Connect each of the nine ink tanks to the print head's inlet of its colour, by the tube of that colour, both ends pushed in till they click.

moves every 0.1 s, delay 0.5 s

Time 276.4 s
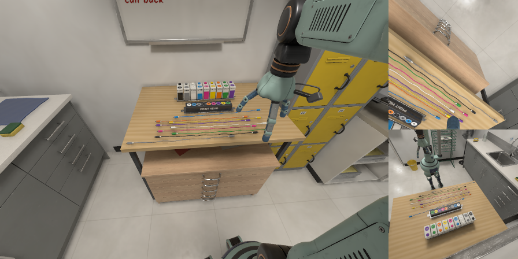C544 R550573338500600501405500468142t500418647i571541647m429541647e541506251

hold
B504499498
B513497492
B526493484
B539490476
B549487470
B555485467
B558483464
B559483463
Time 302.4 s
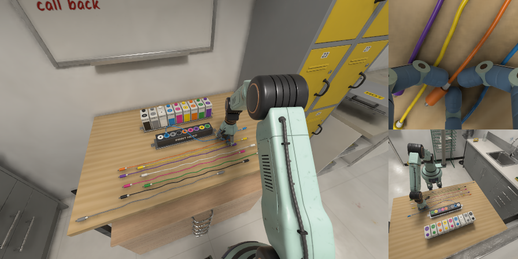C544 R542660391500600500467500594012t500485632i512507632m488507632e541544322

Rm499499501
Rt500502500i500499500
hold
R500497502
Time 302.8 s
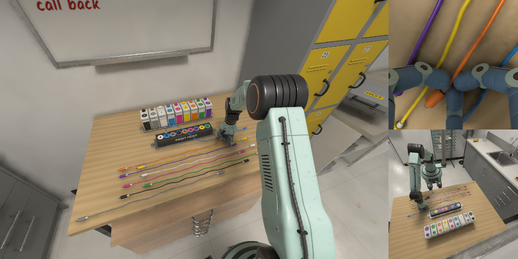C544 R542660391500600500467500594004t500488631i508505630m493506629e541544322

R499494504i499498499
R498498506m500498500
R497503508t500502499
Rt500500499i502500500m498500501
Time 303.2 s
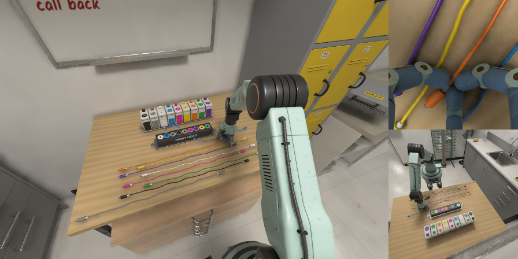C544 R542660391500600500467500594005t500488632i508506631m493506630e541544322

R500501502t500495500i507503501m493503502
Rt500491500i510505501m490505502
Rt500492500m490505501
hold
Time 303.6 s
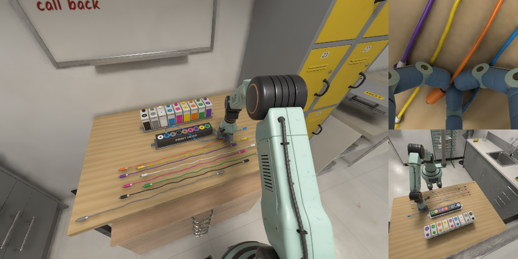C544 R541659393500600500467500594005t500488632i508505631m492505631e541545322

Rm497501500
hold
R500500500500501500500
R500501500500504500500
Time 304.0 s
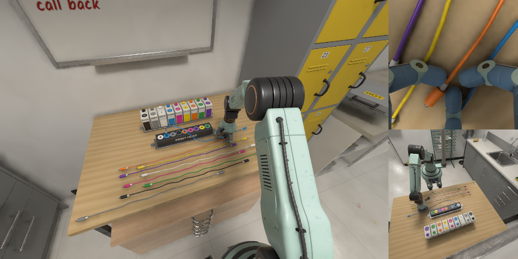C544 R541659394500600500467500594019t500482632i515509632m486509632e541546323

R501502501500507500500
R502502502500509499500
R502501502500508499500t500506500i496498500m505498500
R501501502500506500500m509495500
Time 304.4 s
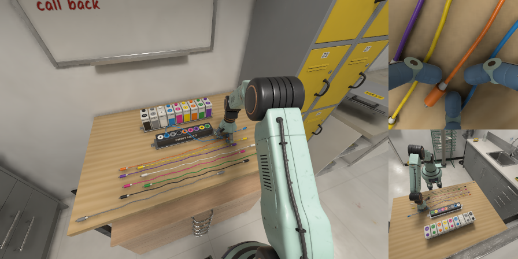C544 R541659394500600500467500595027t500478632i518511632m481511632e541546323

R501501502500505500500m504498500
R500501501500503500500t500504500i496498500m504498500
Rt500499500m503498500
Rt500498500i496498500m500500501
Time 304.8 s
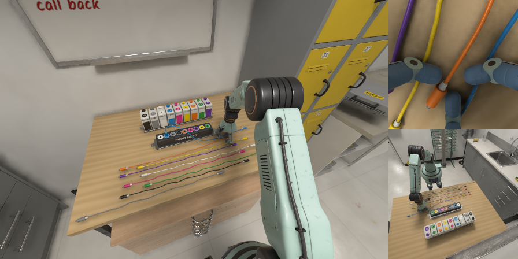C544 R542660394501600500478500597026t500478632i518510632m481510632e541547323

Rt500501499i499499499m501499499
Rt500504499i497498498m503498498
Rt500506497i495497496m506496495
Ri494497497m506496496
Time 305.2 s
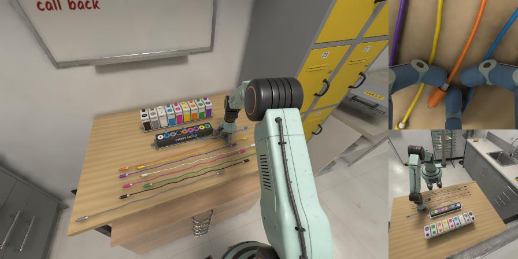C544 R542660395500600500484500599015t500484632i514508632m488507632e541547324

Rt500504498i496498498m504498498
Rt500501500i500500501m500500501
hold
hold
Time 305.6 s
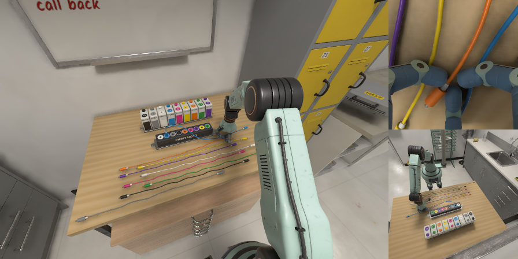C544 R542660395500600500483500599011t500485632i511506631m490506631e541547323

Rt500502500
Rm500499501
Rt500499500i503501501m497501501
Rt500494501i507504502m492504502
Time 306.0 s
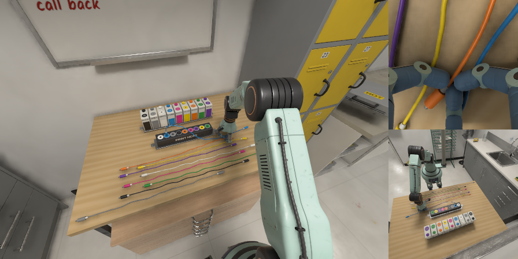C544 R542660395500600500483500599005t500487631i508505630m493505630e541547324

Rt500491501i511505502m488506502
Rt500491501i510505502
R500501500t500493501i509505502
Rt500495501i506504501m496502501
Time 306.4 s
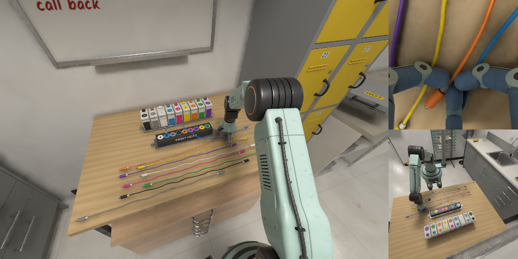C544 R542660395500600500483500599005t500487632i508505630m493505630e541547324

Ri505503501m497501501
Rm497501501
hold
hold
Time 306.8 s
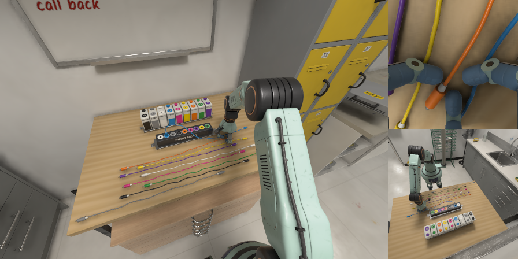C544 R542660395500600500483500599025t500479632i518510632m483510632e541547324

hold
R500498500t500503499i497498499m503498499
R500493500t500506498i494497497m506497497
R501486500t500507497i492496496m508496496
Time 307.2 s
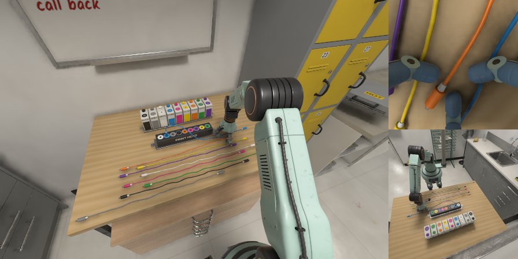C544 R542660395500600500483500599032t500476632i522513632m481511632e541547324

R503481499t500499501i500500501m498501501
R508476499
R512473500
R512476501
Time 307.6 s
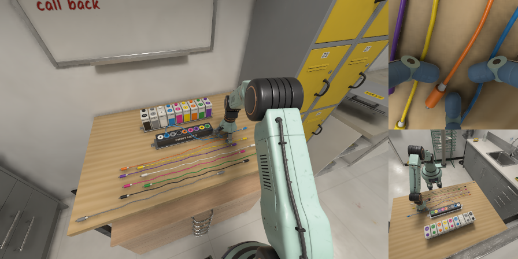C544 R542659395500600500483500599030t500477632i521512632m481511632e541547323

R509482501
R505491500
hold
hold
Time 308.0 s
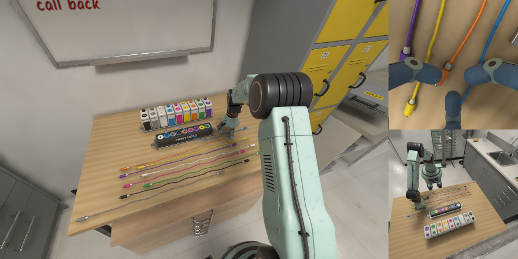C544 R544650394500600500483500599027t500478632i519511632m482510632e542543320

R500500500500503500500
R501500499500507500500
R502500498500515500500
R502500498500522500500
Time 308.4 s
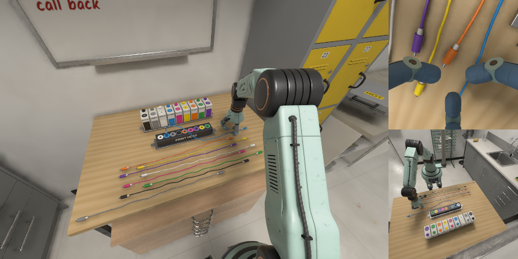C544 R548643395500600500483500599029t500477633i519511632m481511632e544540318

R501501498500529500500
R501501499500534500500
R501500499500536500500
R501500499500535500500
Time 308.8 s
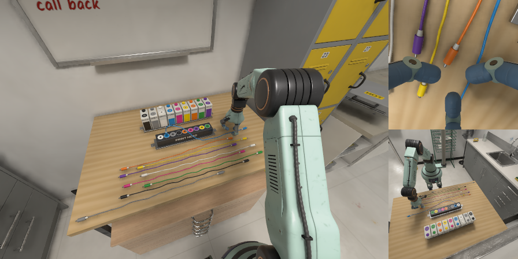C544 R548643394500600500492500600029t500477633i519511632m481511632e544539318

R501500499500531500500
R501500499500525500500
R502500499500518500500
R502500499500511500500
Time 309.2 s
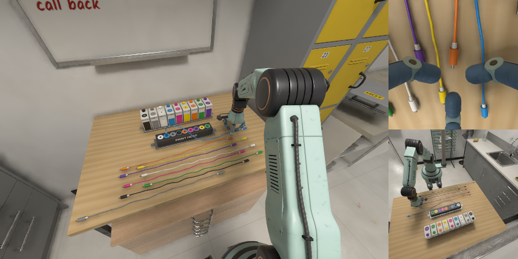C544 R549644394500600500537500593029t500477633i519511632m481511632e544539317

hold
hold
R495507499500501500500
R491515499
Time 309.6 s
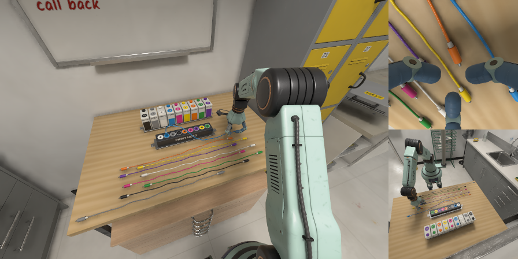C544 R549644393500600500573500569029t500477633i519511632m481511632e544539317

R487524498499501500500
R486528498500502500500
R491524499
R497517500t500506500i495497500m505497500
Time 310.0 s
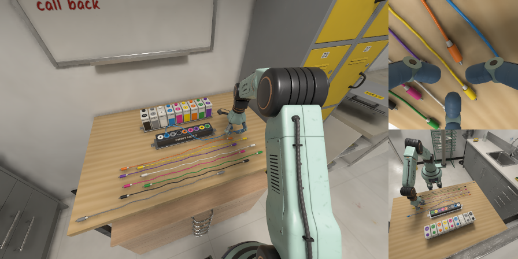C544 R549644393500600500577500563029t500477633i519511632m481511632e545539317

R499512500t500501500i499499500m501500500
R500509500t500503498i496498498m504498498
R500505500t500504500i496498500m504498500
R500503500
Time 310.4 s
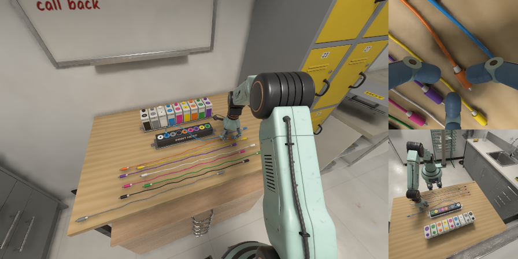C544 R544654392500600500579500561029t500477633i519511632m481511632e543542320

R500502500i497498501m503498501
R500502500t500504500i496498500m504498500
Rt500504500i496497500m504498500
Rt500504500i500500501m500500501
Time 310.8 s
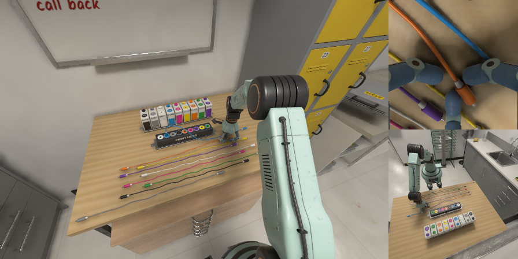C544 R544659392500600500579500561022t500480632i516510631m484509632e542545322

Rt500504500i501500500m499501500
Rt500505500m499501500
Rt500505500
Rt500505500
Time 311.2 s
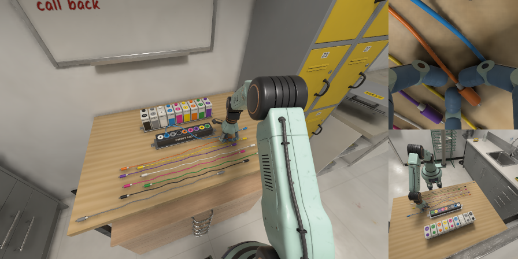C544 R544660392500600500579500561013t500486632i512507632m488507632e542545322

Rt500505500
Rt500505500
Rt500505500
Rt500501500i499499500m501500500
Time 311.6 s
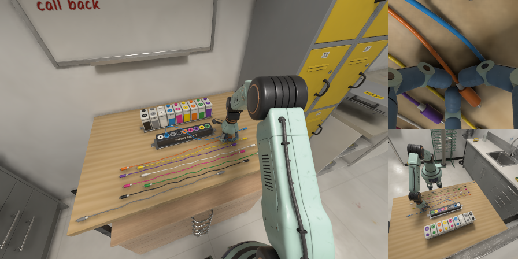C544 R544660392500600500579500561010t500491633i513508632m487507632e542545322

Rt500502498i496497498m504498498
Rt500504497i493495496m507496496
Rt500505496i492495495m508496495
hold
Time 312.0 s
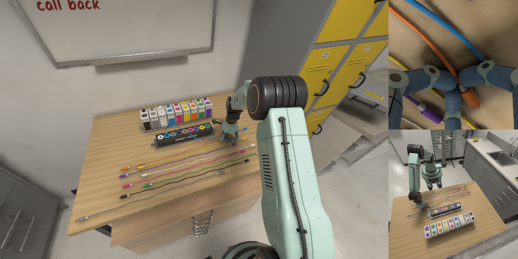C544 R543660392500600500579500561007t500496633i513508633m487507632e542545322

Rm505497497
Rt500503498i496496497m503498498
hold
Ri495496497
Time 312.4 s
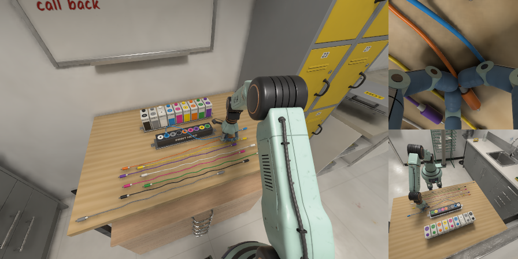C544 R543660392500600500579500561002t500497632i511507632m490505631e542545322

R499498500t500504497i494495496m505498497
R497491500500501501500t500505497i493495496m505497497
R492480500500502503500t500503498i495496497m503498498
R484465501500504507500t500502499i497497499m501499500
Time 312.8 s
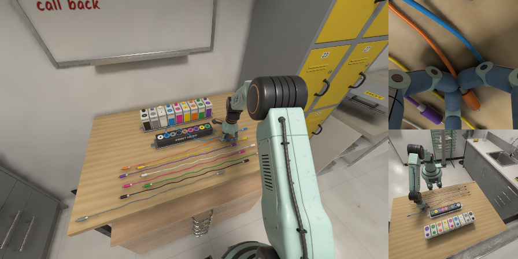C544 R544660392500600500579500561002t500497632i511507632m491505631e542545322

R475455502500506512500
R466453502500506517500i496497498m502499499
R457456503500506520500t500504498i495497497m504499498
R450462504499504522500t500504497i495496496m504498497
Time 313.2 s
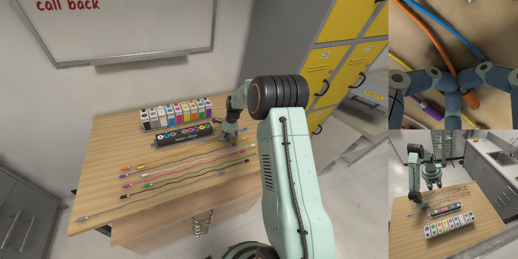C544 R542657392499600500580501561001t500497632i511507632m491505631e542545322

R446469504497502523500t500505497i494496496m505498497
R443473505497501524500t500505496i493495495m506497496
R442478507497500524500t500506496
R440484508496498525500
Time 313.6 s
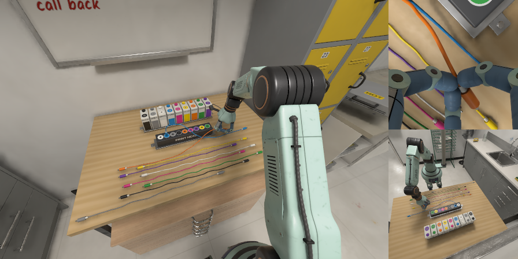C544 R529638393479598501583517554002t500497633i511507633m490505632e542537316

R441493508494497525500
R446507507493498524500
R456520504492499522500i493494495
R472531500492500517500
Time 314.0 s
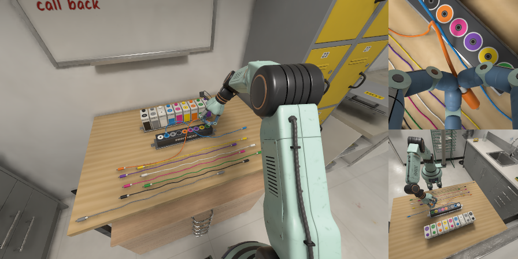C544 R505624395448585499574545550001t500498632i511507632m491505631e540536315

R486533498494501511500
R496525497497501506500i493495495
R500515497t500503498i495496497m503498498
Rt500502498i497497498m502499499
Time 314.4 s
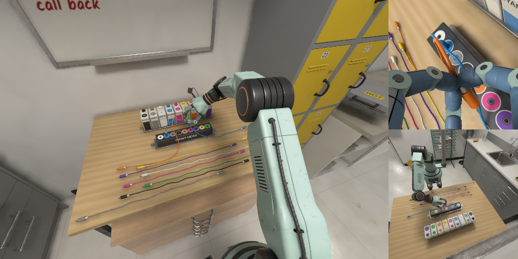C544 R479623397422562490552572547001t500498632i511508632m491505631e536547323

R500502500
hold
Rt500503498
hold
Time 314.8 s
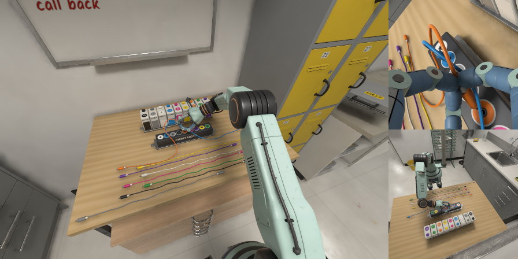C544 R474634396414550486541582541001t500498632i511508632m491505631e534559330

hold
R501501499
R502502499
R502502500
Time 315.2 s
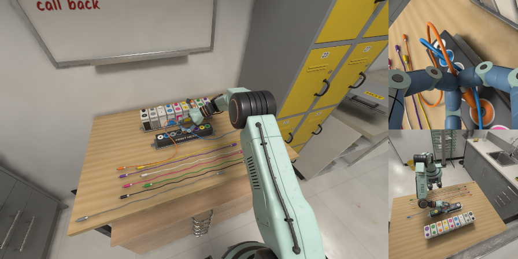C544 R474635396414550486541582541002t500497633i511507633m491505632e534559330

hold
R501501500
hold
hold
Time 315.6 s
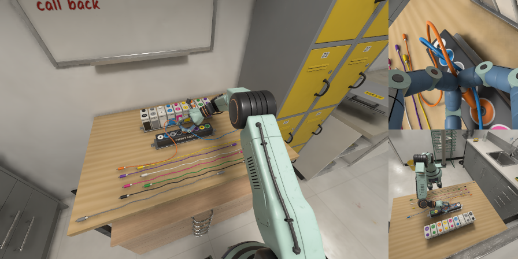C544 R474635396414550486541582541002t500497633i511507633m491505632e534559330

hold
R499503500m502499499
R499506500
R500507500
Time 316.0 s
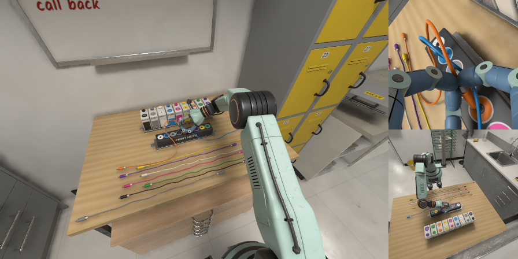C544 R475636396414550486541582541002t500497633i511507633m491505632e535560330

R501506500
R503505500502500498500
R506505499503500497500
R508504498504500496500i494498497m504500498
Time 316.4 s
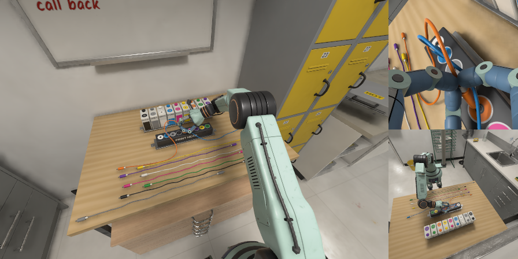C544 R474637396414550486541582541002t500497633i511507633m491505632e535560330

R509504499505500496500t500505496i493499496m504499497
R509503499505500496500t500506496i491499495m505498497
R508503499504500496500
R508503499504500496500i491500496
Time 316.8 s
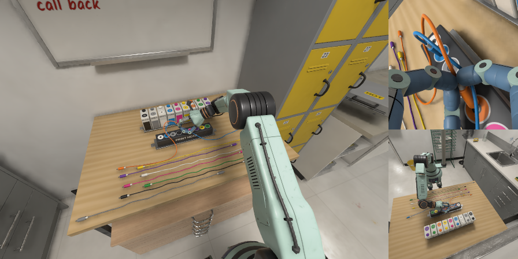C544 R475638396415551487542580543003t500496633i513505633m490504632e535560331

R507503499504500496500i490500495
R505503499
hold
hold
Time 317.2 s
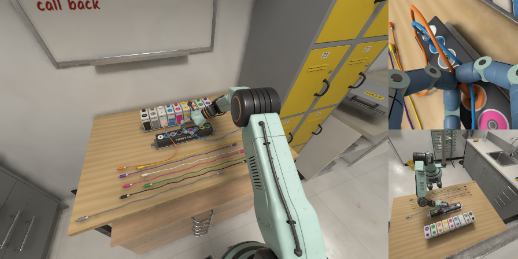C544 R478639395418557491546574549004t500496634i515503633m490504632e535556329

hold
R503503500501501499500t500509493i486497492m508497494
R505504500t500510492i485497491m509496493
R504506501i484497491
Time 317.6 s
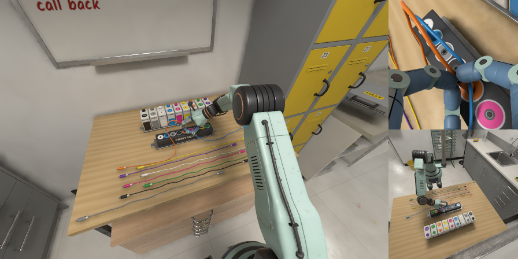C544 R480639395420560494549570552004t500496634i516503634m491504632e535553327

R503509501t500511492i483496490m510496493
R502512501t500512491m510495492
R502514501i482496489m511495492
R502517501t500513490i481496488m511495491
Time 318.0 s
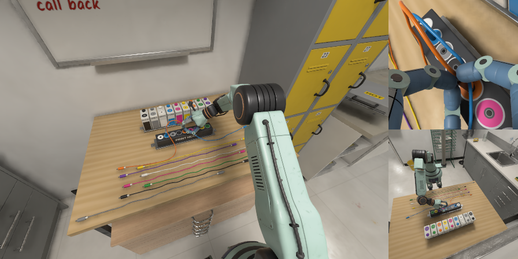C544 R480639395420560495549569552004t500496634i516503633m491504631e536552327

R503518502
R503517502t500517488i480498488m512496490
R503513502
R502506502t500519486i478500488m513496489
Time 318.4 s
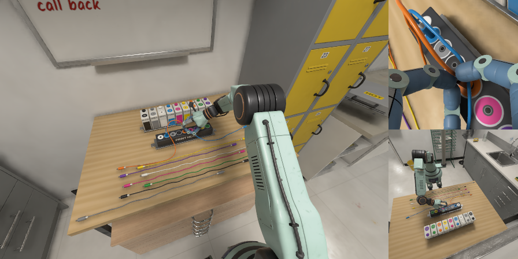C544 R481640395420560495549569553005t500494634i516502633m492503631e536553327

R501498503
R501498503t500519486i477499487m514495488
R501500502
Rt500517485i477495485m516493486
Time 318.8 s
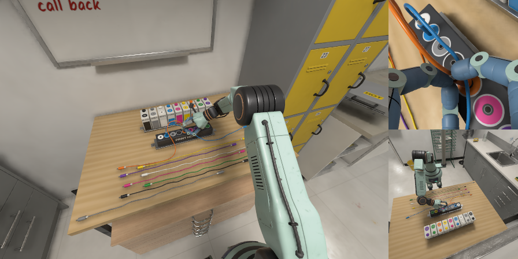C544 R481641395420560495549569553006t500492635i517497631m492501631e536554328

hold
R501501502t500518484i477493484m517493485
R501500502t500511489i481495489m512495490
R501498502t500498495i491501496m502501497
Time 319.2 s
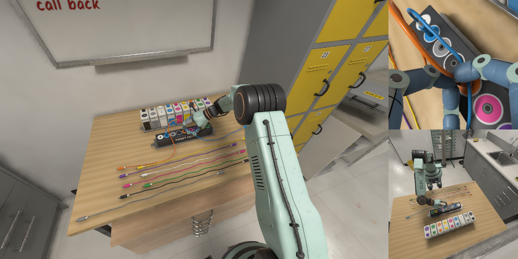C544 R481640395421560495549570552004t500495635i516501632m491502631e536553327

Rt500489497i499505500m495505501
Rt500488499i500506501m494507502
Rt500489500i500507501m493507503
Rt500495500i501506501m496503501
Rt500499500i500506501m499501500
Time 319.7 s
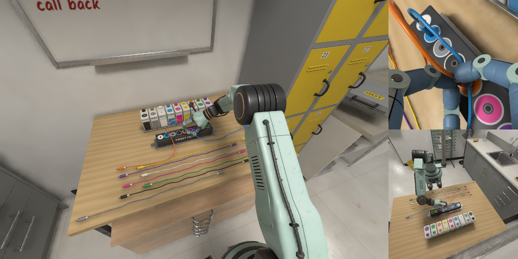C544 R481640395421561495550570552004t500495635i516501632m491503631e536553327

Rt500502500i500507501m501499500
Ri499507502
Rt500501500i499507502
R499501500i498508502
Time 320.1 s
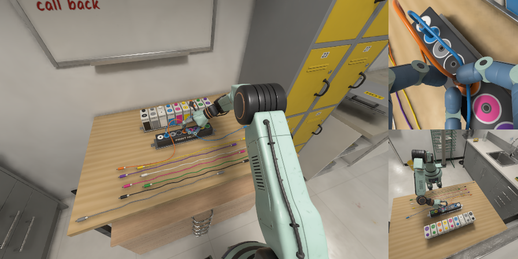C544 R481639395421561495550569552017t500483633i515504632m486508632e536552326

R497500500
R496500500500496500500i498508503
R497501500499492500500
R498501500
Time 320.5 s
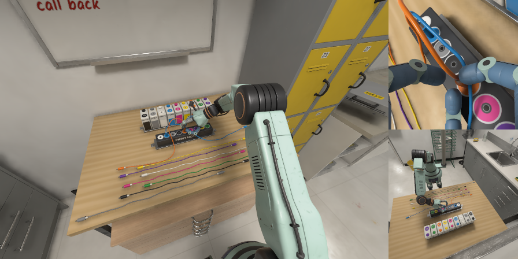C544 R481639395421561495550569552018t500483632i516506631m485509633e536552326

hold
R499502499
Ri498504502
hold
